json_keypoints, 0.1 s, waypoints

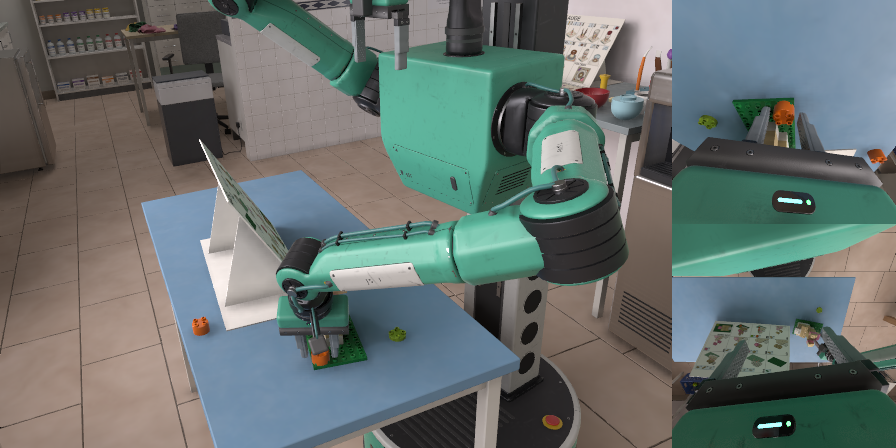R 260 -5 467, 0 0 -100, 0 100 0, 110. L 521 145 33, -18 -25 -95, 81 -59 0, 41. Base. Camera 899 839 645, -47 -77 -43, -83 55 -6
{"right": {"points": [259.9, -4.0, 587.3, 259.9, -69.6, 467.6, 260.0, 60.4, 467.0]}, "left": {"points": [543.0, 175.7, 147.3, 545.8, 127.1, 33.4, 496.2, 163.3, 33.3]}, "base": [0.0, 0.0, 0.000]}

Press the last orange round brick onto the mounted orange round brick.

{"right": {"points": [260.0, -4.3, 587.2, 259.8, -69.5, 467.3, 259.9, 60.5, 467.1]}, "left": {"points": [549.8, 179.8, 170.1, 552.5, 130.7, 56.4, 502.9, 166.9, 56.2]}, "base": [-0.1, 0.2, 0.001]}
